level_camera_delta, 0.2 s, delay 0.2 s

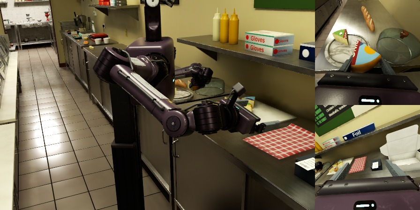R 277 334 853, 80 18 57, 52 27 -81, 110. L 233 584 2051, -21 55 81, 97 -1 26, 75. Base. Camera 688, -2 33 94, 100 5 0

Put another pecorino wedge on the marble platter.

R500500500 L441503539500482501492 B500500500
